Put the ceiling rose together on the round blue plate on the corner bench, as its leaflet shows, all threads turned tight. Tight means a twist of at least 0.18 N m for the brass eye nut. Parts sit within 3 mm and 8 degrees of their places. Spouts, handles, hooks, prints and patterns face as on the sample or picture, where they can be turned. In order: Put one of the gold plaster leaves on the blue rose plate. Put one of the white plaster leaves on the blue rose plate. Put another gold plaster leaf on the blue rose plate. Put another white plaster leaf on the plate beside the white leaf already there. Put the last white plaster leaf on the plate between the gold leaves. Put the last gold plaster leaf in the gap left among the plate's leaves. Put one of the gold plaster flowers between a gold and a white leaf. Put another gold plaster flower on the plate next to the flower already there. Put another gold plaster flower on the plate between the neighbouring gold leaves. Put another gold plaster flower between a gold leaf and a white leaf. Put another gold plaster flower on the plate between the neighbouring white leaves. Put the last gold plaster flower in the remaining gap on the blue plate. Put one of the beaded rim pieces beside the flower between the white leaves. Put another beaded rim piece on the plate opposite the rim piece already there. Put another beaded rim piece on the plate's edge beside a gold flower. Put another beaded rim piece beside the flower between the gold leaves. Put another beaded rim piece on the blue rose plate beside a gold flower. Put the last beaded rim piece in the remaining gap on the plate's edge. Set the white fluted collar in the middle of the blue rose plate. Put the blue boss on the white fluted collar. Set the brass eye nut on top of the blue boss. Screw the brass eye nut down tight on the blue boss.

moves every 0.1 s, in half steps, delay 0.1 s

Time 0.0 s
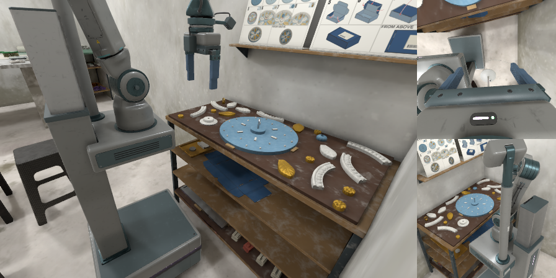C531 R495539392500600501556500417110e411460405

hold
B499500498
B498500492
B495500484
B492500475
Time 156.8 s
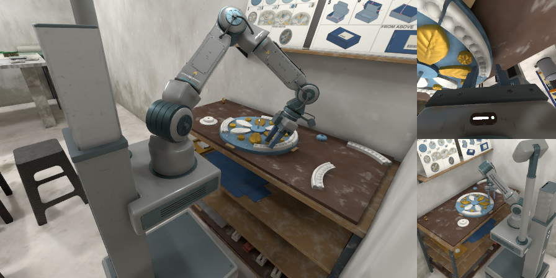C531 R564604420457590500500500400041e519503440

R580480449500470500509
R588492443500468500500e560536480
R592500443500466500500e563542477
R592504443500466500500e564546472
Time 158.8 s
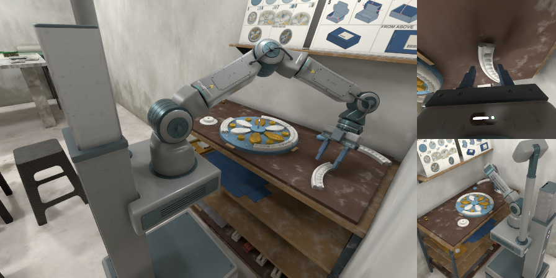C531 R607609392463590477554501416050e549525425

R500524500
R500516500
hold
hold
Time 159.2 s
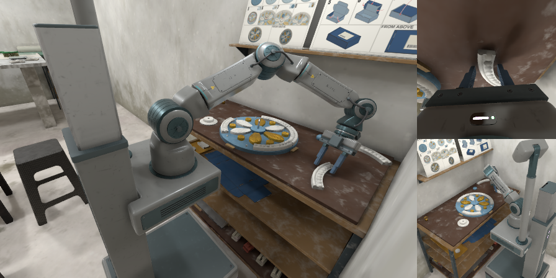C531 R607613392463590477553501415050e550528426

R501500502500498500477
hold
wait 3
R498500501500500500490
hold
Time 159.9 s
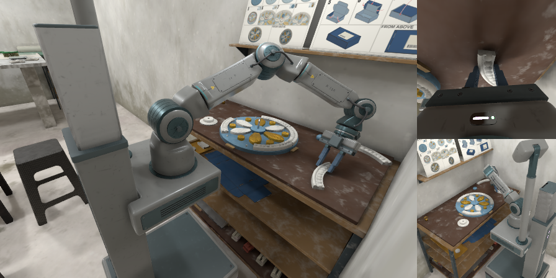C531 R608613392464590477554501416033e550528426

R500500500
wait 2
R499496498
R497492500
R495486504500498500500
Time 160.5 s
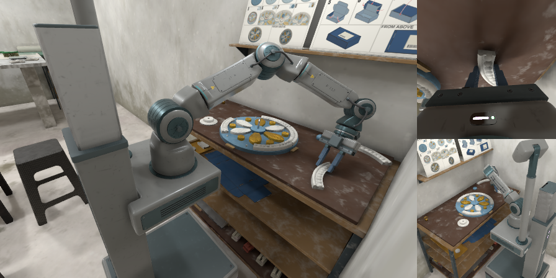C531 R607613392464590477554501416033e550528426

R489482508500494500500
R474476515500488500500
R460476523500480500500
R445476534499472498500e440450546
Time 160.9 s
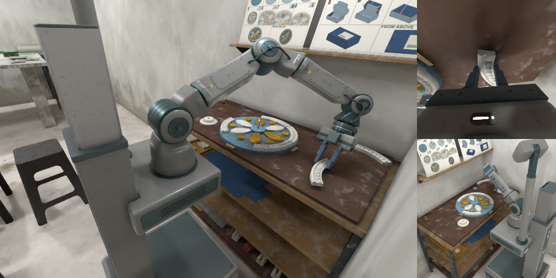C531 R604610394465590476558501419033e546523428

R436478541500468500500
R431480545498466501500
R430482543498464501500
R428480545500464500500
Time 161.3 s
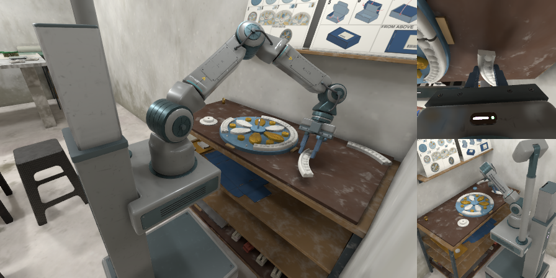C531 R591605402472591468575500434033e531512437

R427480546500464500500
R428480545498464501500e415452514
R428480545498464501500e416456509
R430480543500464500500e418456497
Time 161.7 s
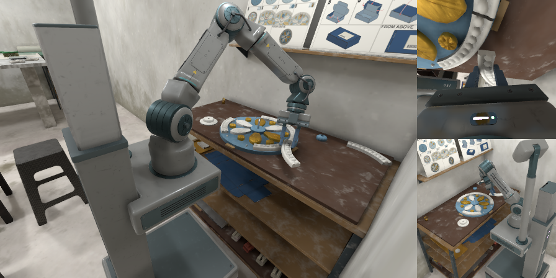C531 R575601412482591461590499457033e513500440

R430482543501464502500e419458489
R428482545500464503500
R428482545498464501500
R428484545500464500500
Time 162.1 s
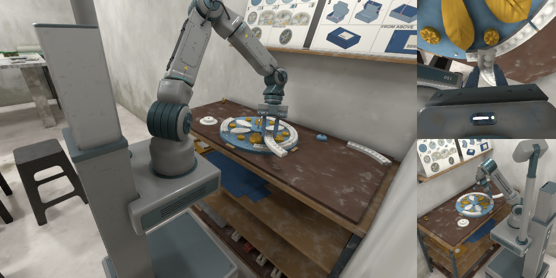C531 R560597422493590458599500483033e495490438

R430490543500464500500
R430500543500464500500
R430510543500466500500
R430520543501466502500
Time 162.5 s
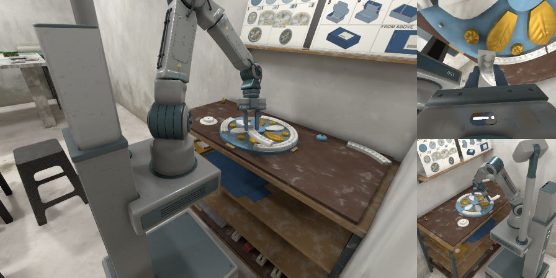C531 R544595431505590458599499511033e481483432

R435526540501466502500e459496499
R445528534498470501500e465502507
R455526530500474500500e473504508
R470520520500482500500e484502505
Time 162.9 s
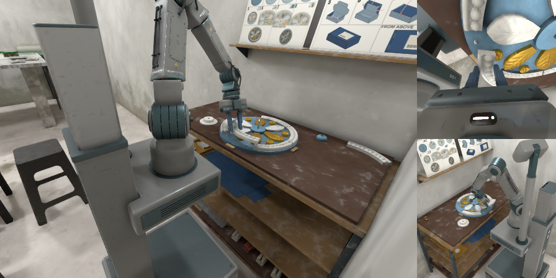C531 R530600440515590460594500535033e472482431

R480512510500490500500e491502504
R492506506
R498502501
hold
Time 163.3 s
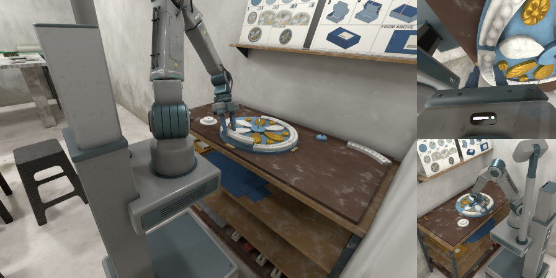C531 R525604443519590462590499544033e470483432

hold
R500500500500498500500
hold
R500500500500500500500
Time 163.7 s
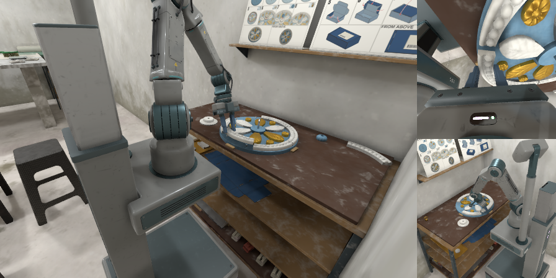C531 R525604443519590462590499544033e470483432

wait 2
R502502499
R502506499
R500514500
R500518500
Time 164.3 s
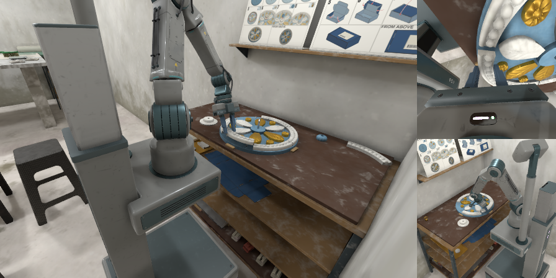C531 R526605443519590462590499544033e470483432

R500520500
R502520499
R500516500
R500510500
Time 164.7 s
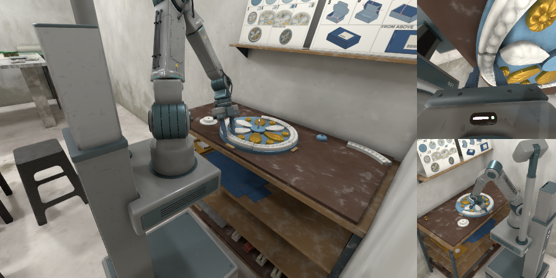C531 R526609443519590462590499544033e471485436

hold
hold
R500504500500500500510
R500504500500500500508
hold
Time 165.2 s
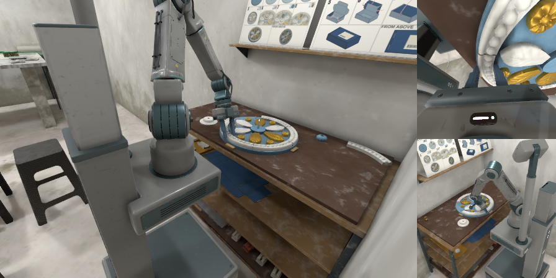C531 R526610443519590462590500544035e471486437

hold
hold
hold
R500496500
R502490499
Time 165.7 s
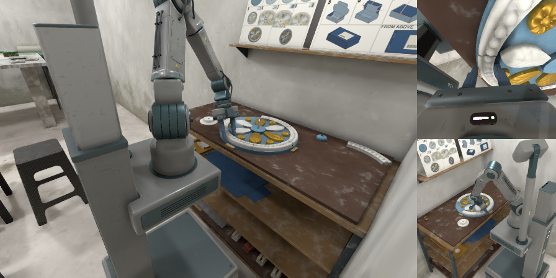C531 R526610443519590462590500544041e471486438

R503484498500502500500
R506480498502504499500
R518476497504510495500
R530476493504516492500
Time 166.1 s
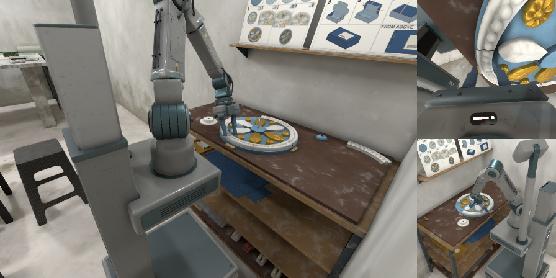C531 R527606443519591462591499542041e471484435

R542482489507522490500
R550488487509528486500
R556490485509532486500e510508513
R561490484511532484500
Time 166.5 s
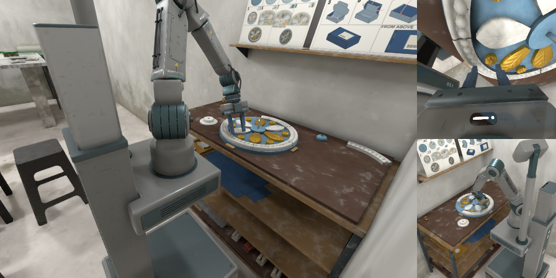C531 R536603440520591463596489524041e473484433

R562490483509532483500
R561490484509534483500
R559490485511534484500
R559492485512532483500
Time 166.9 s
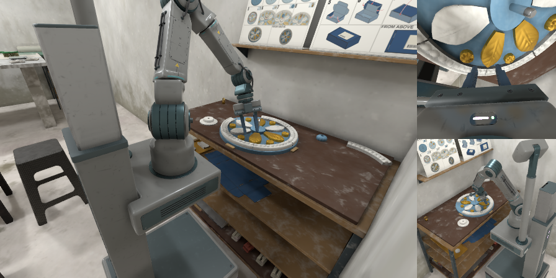C531 R550601437522591465597476498041e477486436

R562492486512532483500
R561494491512532483500
R562496496512530483500
R563498497512530483500
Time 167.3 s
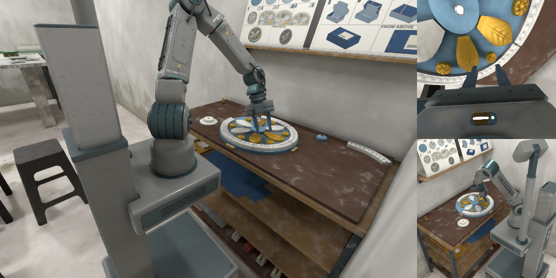C531 R563599434525591468590466472041e482488439

R563500500512532483500
R561502501513532485500
R562500503513532485500e531526524
R564500502513532485500
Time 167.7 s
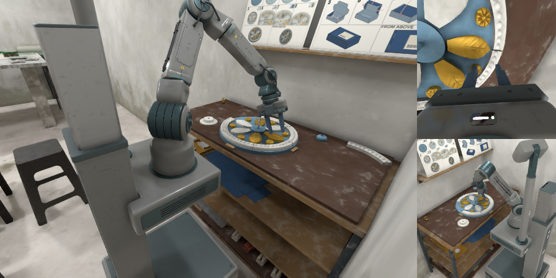C531 R577599434528591470576460448041e489493444

R562500503513530485500
R563500500515530483500
R563500500516532485500
R562502503515532486500
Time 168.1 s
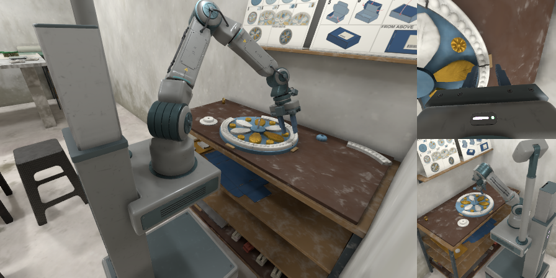C531 R590599434531591473556459428041e497498448

R562502503515530486500
R562500503516530485500
R563500500518532487500
R564500502518532487500
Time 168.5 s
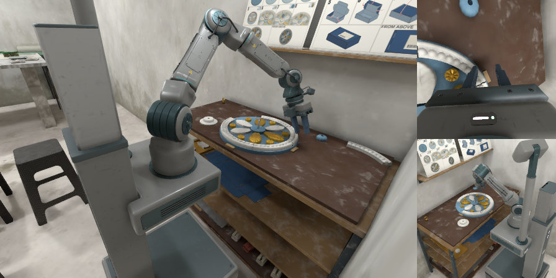C531 R604599435534591476533464413041e506504450

R562502503516532488500
R562500503516530488500
R564500502518530487500
R561500501518532487500e539538505
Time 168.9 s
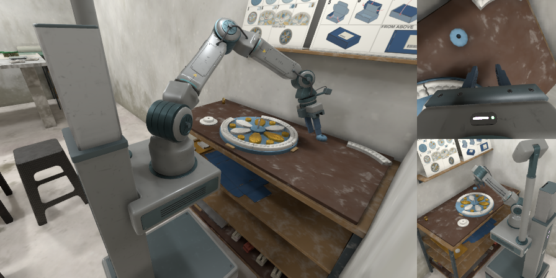C531 R618599436537591479508474404041e515511451

R561502501516532488500
R562502503516532488500
R563500500517532489500
R562500503517532489500
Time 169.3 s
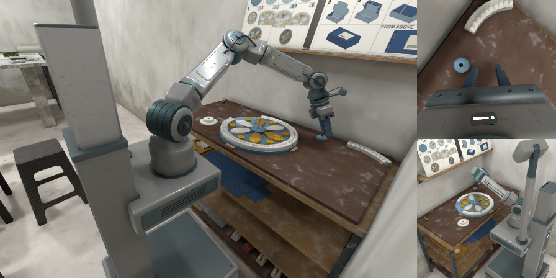C531 R631600436539590480482486403041e524519451

R564500502516532488500
R564500502516532488500
R561500501517532489500
R561502501518532491500
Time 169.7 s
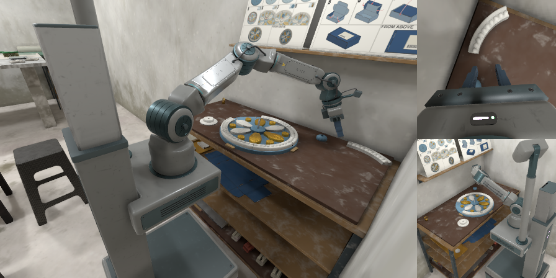C531 R645600436541589481458500409041e534529448

R561506501517532489500
R560508500516532491500
R553510500516528491500
R543512497514522492500
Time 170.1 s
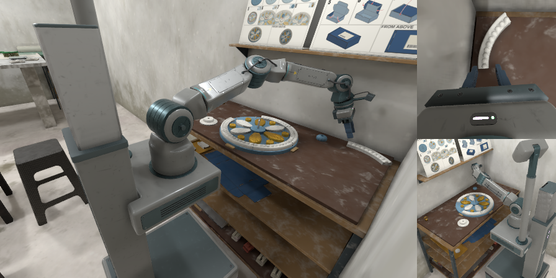C531 R658601436542589482438514423041e545540442

R529510498508514494500
R517506499505508496500
R507502502503504498500
hold
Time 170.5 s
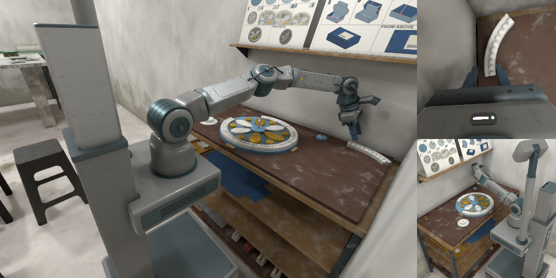C531 R664603436543588483431520431041e551546436

R500500500
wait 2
R500504500
R500512500
R500522500
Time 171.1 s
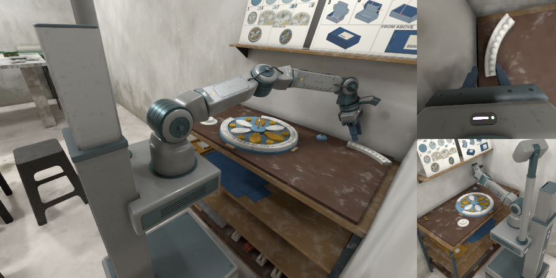C531 R664603436544588483431521431041e551546436

R500530500500502500500
R500532500
R500532500
R500524500
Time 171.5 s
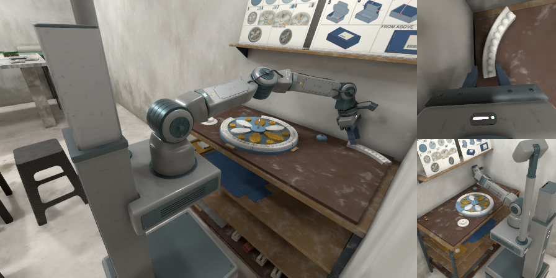C531 R664609436544588482430521431041e551549437

R500514500
R500506500
hold
hold
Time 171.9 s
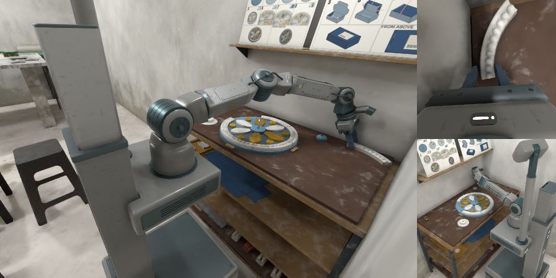C531 R664613436544588482430521431041e551551437

R500500500500500500486
hold
hold
hold
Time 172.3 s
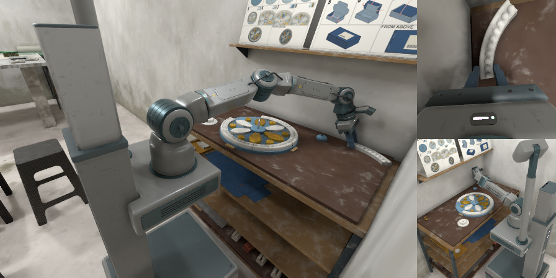C531 R664613436544588482430521431033e551551437

hold
R500500500500500500490
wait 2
R499498498500498500500
R496496498500496500500
R492494496500488500500
R488492494500480500500e487472515
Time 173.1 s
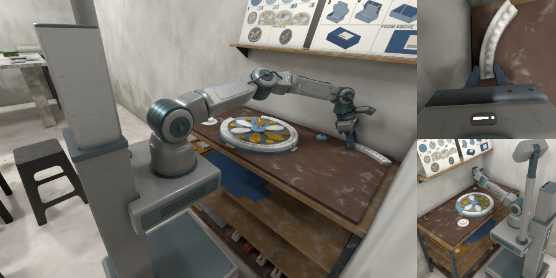C531 R663612436544588484432521430033e551550437

R484492492500474500500e481460512
R480492490500470500500e481448505
R476494488498466501500
R476496488498464501500
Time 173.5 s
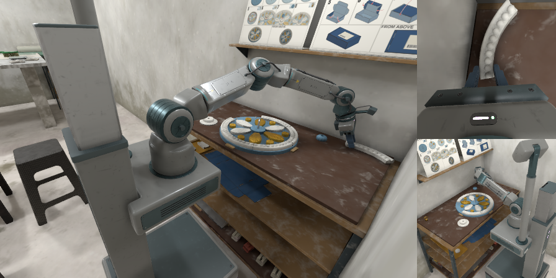C531 R660611434547588494448521417033e547541439

R478500487500464500500
R478500487500464500500
R476500488500462500500
R476500488500462500500
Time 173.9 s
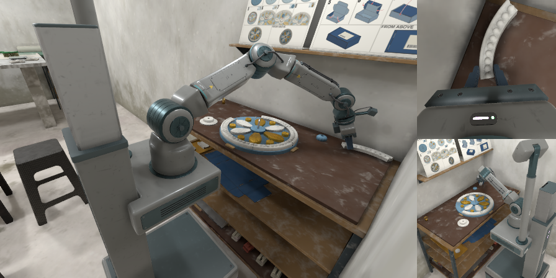C531 R655611432547588506473521406033e545529435

R478502487500464500500
R482504489500464500500
R485506494500468500500
R488506494500474500500e506492475
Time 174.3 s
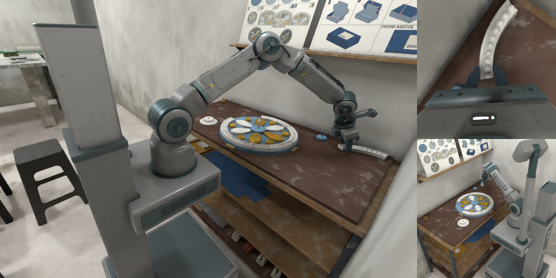C531 R650611429545587519499521402033e546520425

R493506498500482500500e505498486
R499504498500490500500
hold
R500500500500498500510
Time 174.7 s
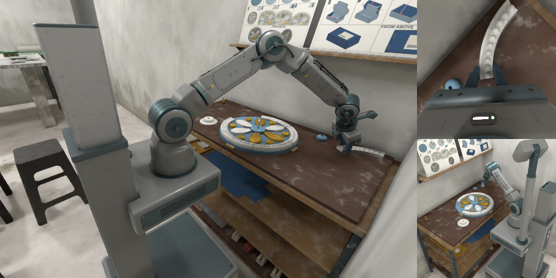C531 R649612429542587524511522403033e547519420

R500500500500498500508
hold
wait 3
R500498500
R500492500
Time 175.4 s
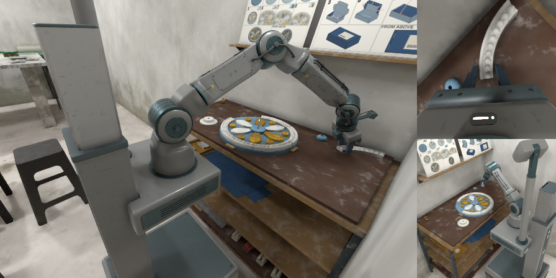C531 R649612429542587524512521403041e548519420

R500484500
R500478500498502501500
R503472500494504502500
R506468501491506504500
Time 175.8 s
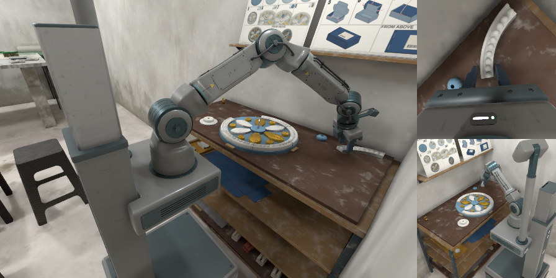C531 R649609428542588524511521403041e547518420

R510472500486508508500
R516480501481510512500
R520488503481512512500
R518494501484512512509
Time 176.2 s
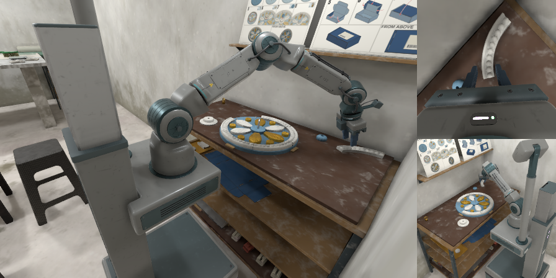C531 R651603429537592512505512401041e546522426

R514500499489510508500
R510504500492506506500
hold
hold
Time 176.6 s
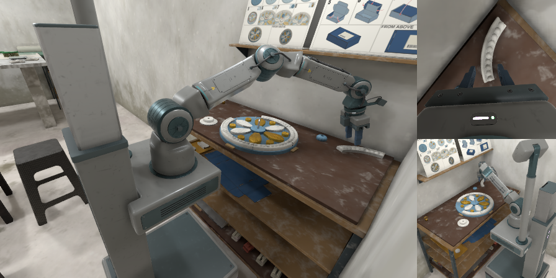C531 R654603429531595501497502400050e550531428

hold
hold
hold
R500504500
R502510499
